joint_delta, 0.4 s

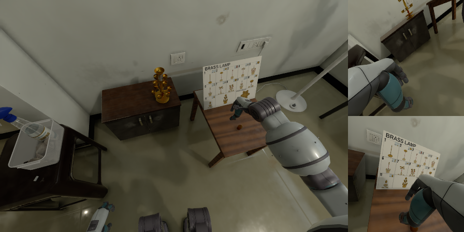R joints 28 42 -3 116 21 -68 47, 629 -408 553, 4 13 -99, 92 -39 -1, 25, tips 21 27 153, 22 89 154, 9 54 93. L joints -22 15 9 116 21 -23 -4, 200 339 336, -1 0 -100, -100 0 1, 45, tips 21 -25 153, 30 -91 154, 6 -91 154. Torso joints 281. Base. Head -7 58. Camera 246 -8 1215, 52 -6 -85, -12 -99 0

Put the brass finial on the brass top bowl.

R435500540475413493548501t500500500i500500500m500501500 L500499500500499499500501t500500500 B500500500 E501500
